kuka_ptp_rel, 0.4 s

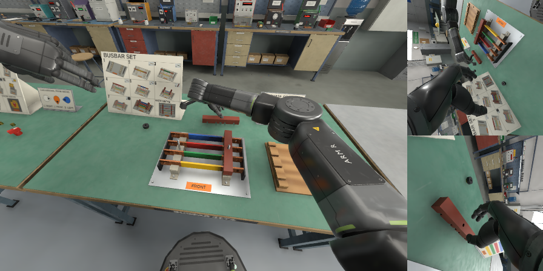R joints 93 7 -94 60 -138 92 -131, 654 -127 64, -7 -57 -82, 99 -13 0, 41, tips 15 19 125, 24 75 125, 6 75 125, -10 40 66, -22 39 60. L joints 87 60 -31 104 100 -98 -62, 458 301 323, 63 12 -77, 4 98 19, 79, tips 15 0 125, 24 -94 126, 6 -94 125, -10 -40 66, -21 -39 59. Torso joints 244. Base. Camera 118 -3 481, 68 -5 -74, -6 -100 1

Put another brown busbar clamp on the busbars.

R: PTP_REL {A1 -3.04, A2 -0.66, A3 -1.88, A4 -1.48, A5 -1.36, A6 -2.68, A7 2.24}
R: GRIP(30.2)
R: SET_thumb({thumb_x -0.1, thumb_y 6.0, thumb_z 0.0})
R: SET_index({index_x 0.0, index_y -4.9, index_z 0.4})
R: SET_middle({middle_x 0.0, middle_y -4.6, middle_z -0.1})
